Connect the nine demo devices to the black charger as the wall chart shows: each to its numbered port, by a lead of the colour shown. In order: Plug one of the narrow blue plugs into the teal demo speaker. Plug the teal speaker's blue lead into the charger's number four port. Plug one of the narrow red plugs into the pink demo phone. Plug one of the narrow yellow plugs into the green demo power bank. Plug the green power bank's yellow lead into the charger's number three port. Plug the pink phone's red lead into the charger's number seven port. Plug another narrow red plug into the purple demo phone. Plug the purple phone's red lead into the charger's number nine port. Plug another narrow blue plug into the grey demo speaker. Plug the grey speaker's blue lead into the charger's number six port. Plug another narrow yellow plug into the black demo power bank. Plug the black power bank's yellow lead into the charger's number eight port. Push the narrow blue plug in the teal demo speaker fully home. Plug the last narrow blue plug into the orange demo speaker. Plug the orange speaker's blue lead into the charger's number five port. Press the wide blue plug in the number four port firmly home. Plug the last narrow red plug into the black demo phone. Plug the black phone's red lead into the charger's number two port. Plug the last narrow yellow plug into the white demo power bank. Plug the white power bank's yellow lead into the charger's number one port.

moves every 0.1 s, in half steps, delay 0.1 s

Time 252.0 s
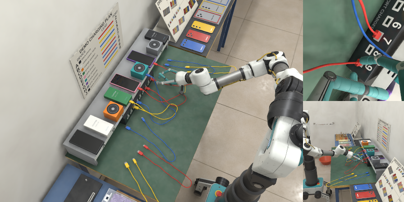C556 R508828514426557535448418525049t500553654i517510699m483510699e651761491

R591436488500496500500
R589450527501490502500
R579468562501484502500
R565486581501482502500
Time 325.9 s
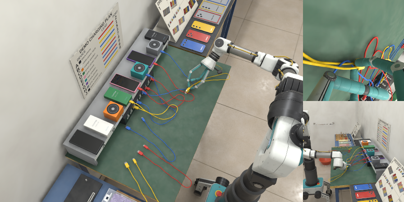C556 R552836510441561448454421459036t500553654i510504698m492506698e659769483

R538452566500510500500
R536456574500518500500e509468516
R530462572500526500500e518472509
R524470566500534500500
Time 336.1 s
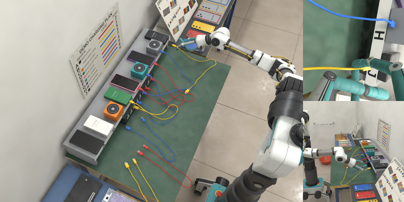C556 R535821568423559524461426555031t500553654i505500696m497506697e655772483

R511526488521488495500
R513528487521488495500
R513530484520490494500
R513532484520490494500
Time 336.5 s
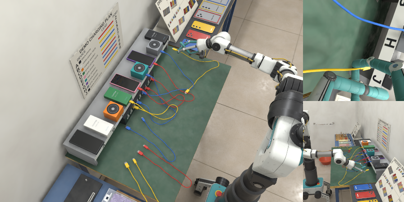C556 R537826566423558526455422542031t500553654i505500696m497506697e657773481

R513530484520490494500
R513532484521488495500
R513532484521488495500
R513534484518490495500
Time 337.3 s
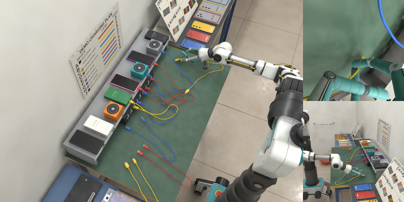C556 R541838562423557529446418521031t500553654i505500696m497506697e660776476

R502508496
hold
Ri499501500
Ri499501500
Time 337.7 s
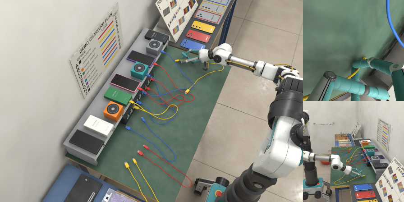C556 R541840562423557529446418521032t500553654i505502696m496506697e660777476

Ri499502500
Ri503501499m492500501
Ri503501499
Ri504502500m493501501
Ri506504501m494503501
Ri507505502m494503501
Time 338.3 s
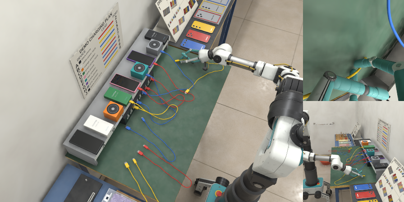C556 R541840562423558529446418521038t500553654i509504696m488507698e660777476

Ri506505502
hold
Ri502502501
Ri501501501
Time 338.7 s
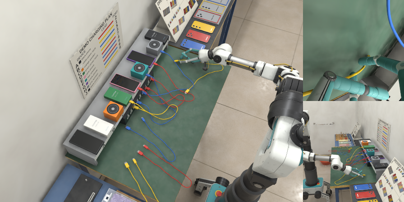C556 R541840562423557529446418521048t500553654i516509698m483509699e660777476

hold
Ri501501501
hold
hold
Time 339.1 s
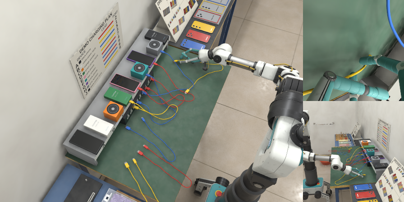C556 R541840562423557529446418521049t500553654i517510699m483509699e660777476

hold
R501496494502496499500
R502496492501492497500
R502496492501490497500
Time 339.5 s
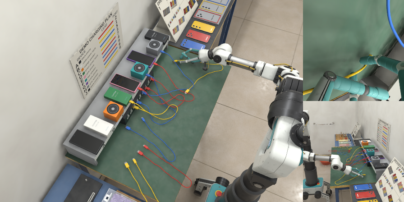C556 R541840562423558528446418520049t500553654i517510699m483509699e660776477

R502494492499490498500e497476521
R502496492499490498500
R502496492501490497500
R502496492499488496500
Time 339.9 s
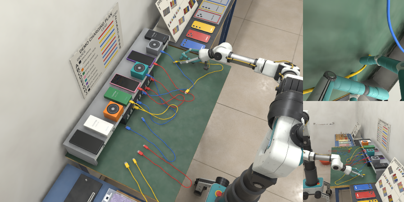C556 R541840561422559523444419517049t500553654i517510699m483509699e660772480

R500496490499488496500
R502494492499488498500
R503496491499490498500
R502496492501490497500
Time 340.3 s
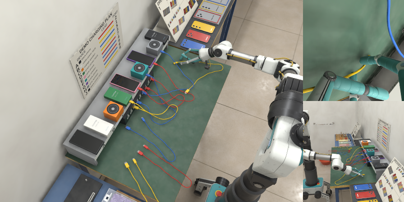C556 R541840559422560518441420513049t500553654i517510699m483509699e659771481

R502496492499490496500
R500494493
R501494494
hold
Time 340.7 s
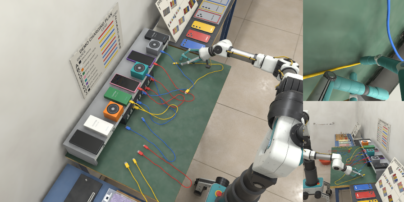C556 R541840558422562514439421510049t500553654i517510699m483509699e658770483

hold
hold
R520482494
R538466491501498502500
R550446492501490504500
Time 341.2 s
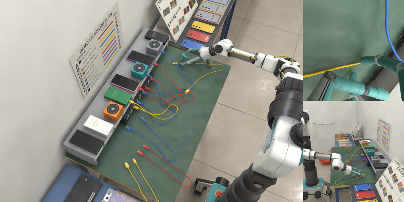C556 R544838558422562513439421510049t500553654i517510699m483509699e662768482

R553432495500480507500
R542430501500470510500
R531434503501468512500
R518446502501470512500
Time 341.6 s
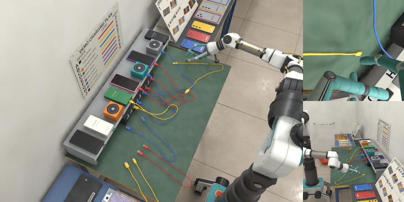C556 R551827557418558502442418502049t500553654i517510699m483509699e665764483

R512458499501478509500
R506474498501486504500
hold
hold
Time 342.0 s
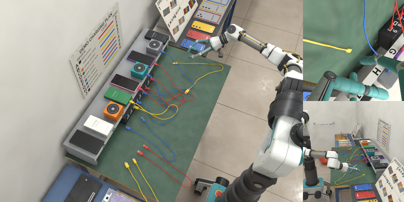C556 R553822557416554494446416496049t500553654i517510699m483509699e663764484

hold
R485512496500502500500
R466530497500504500500
R452546497500506500500
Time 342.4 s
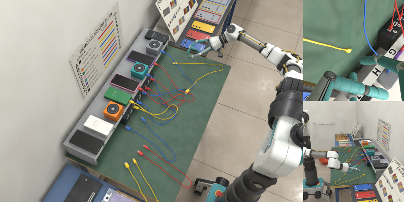C556 R550824557416554494446416496049t500553654i517510699m483509699e661765485

R444550500500506500500
R446548496
R448542495
R452538494
